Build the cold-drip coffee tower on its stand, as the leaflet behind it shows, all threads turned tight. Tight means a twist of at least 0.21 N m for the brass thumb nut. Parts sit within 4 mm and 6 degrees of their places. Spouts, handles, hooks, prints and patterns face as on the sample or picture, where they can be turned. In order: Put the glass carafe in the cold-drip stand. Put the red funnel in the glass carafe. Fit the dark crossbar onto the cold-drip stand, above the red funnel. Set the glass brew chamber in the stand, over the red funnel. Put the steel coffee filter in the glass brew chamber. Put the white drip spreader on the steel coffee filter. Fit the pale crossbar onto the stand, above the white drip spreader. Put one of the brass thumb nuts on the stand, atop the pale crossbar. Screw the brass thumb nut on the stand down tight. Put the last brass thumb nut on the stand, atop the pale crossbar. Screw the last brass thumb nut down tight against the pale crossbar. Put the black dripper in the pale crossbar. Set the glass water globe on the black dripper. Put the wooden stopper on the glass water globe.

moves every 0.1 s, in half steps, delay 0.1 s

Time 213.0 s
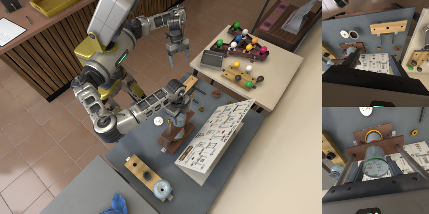C561 R519696344513599489564500577060e451646310 L523686423517594470587500549083e525665504

R500510500
R498510500e502496502
R498510500
R500508500
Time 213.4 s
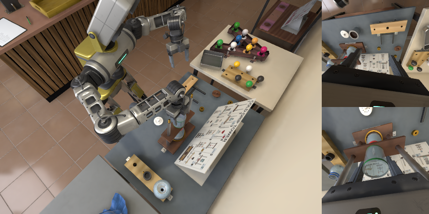C561 R519698343513599489564500577060e451646310 L523686423517594470587500549083e525665504

R500510500
R500510500
R500506500
R500502500
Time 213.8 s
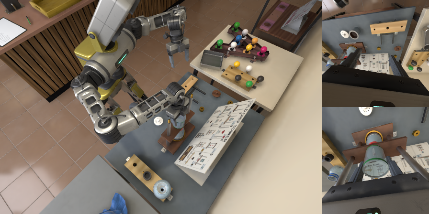C561 R519700343513599489564500577060e451646310 L523686423517594470587500549083e525665504

hold
hold
R500502500500502500516
hold
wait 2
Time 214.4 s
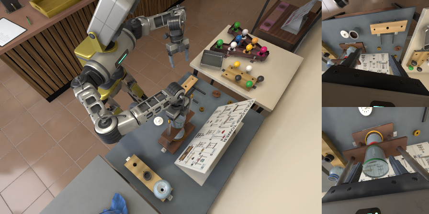C561 R519700343513599489565500576076e451646310 L523686423517594470587500549083e525665504

R500494502 L499502494
R498482502 L499508484
R495462503 L497522467
R491436507 L496540449
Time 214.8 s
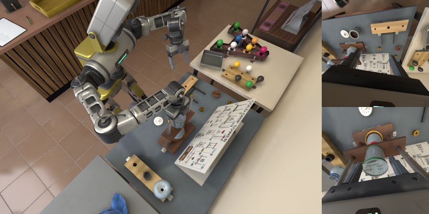C561 R518698344513599489565500576076e451646310 L523687421517594470587500549083e525666502

R480420513498500498500 L490558434
R460414522496500497500 L483572428
R442418521496500497503e464454496 L472578431
R428424517497500495500 L463582438
